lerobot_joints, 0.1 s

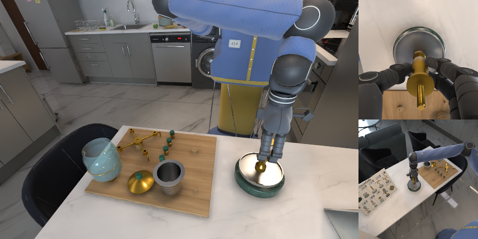R joints 109 2 -104 79 -81 21 160, 802 168 916, 0 0 -100, 99 11 0, 20, tips 0 -22 176, 15 21 178, -15 21 177. Torso joints 546. Base. Camera 1258 102 1343, -72 -36 -59, -40 92 -7
{"j1.pos": 108.8, "j2.pos": 1.8, "j3.pos": -104.1, "j4.pos": 78.8, "j5.pos": -80.7, "j6.pos": 20.7, "j7.pos": 159.8, "grip.pos": 13, "thumb_x.pos": 0.0, "thumb_y.pos": -21.8, "thumb_z.pos": 175.9, "index_x.pos": 15.2, "index_y.pos": 21.2, "index_z.pos": 177.8, "middle_x.pos": -15.2, "middle_y.pos": 20.6, "middle_z.pos": 177.3, "t1.pos": 546.1, "forward.pos": 0.0, "left.pos": 0.0, "turn_left.pos": 0.0}

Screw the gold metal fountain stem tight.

{"j1.pos": 109.5, "j2.pos": 1.6, "j3.pos": -105.1, "j4.pos": 78.9, "j5.pos": -79.7, "j6.pos": 21.6, "j7.pos": 160.3, "grip.pos": 4, "thumb_x.pos": 0.0, "thumb_y.pos": -16.8, "thumb_z.pos": 173.9, "index_x.pos": 15.2, "index_y.pos": 17.2, "index_z.pos": 176.8, "middle_x.pos": -15.2, "middle_y.pos": 16.6, "middle_z.pos": 176.3, "t1.pos": 546.3, "forward.pos": 0.0, "left.pos": 0.1, "turn_left.pos": 0.0}
